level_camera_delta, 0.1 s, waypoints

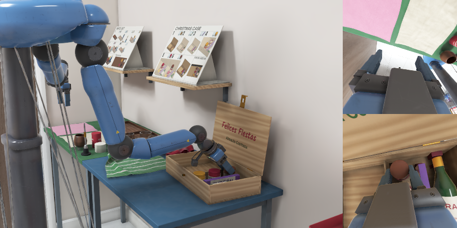R 233 600 1634, 59 76 26, 41 0 -91, 48. L -650 448 2391, 0 100 0, 62 0 -79, 94. Base. Camera 662, 0 21 98, 100 1 0

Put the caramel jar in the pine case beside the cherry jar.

R500500500500500500508 L501500500501500499500 B500500500
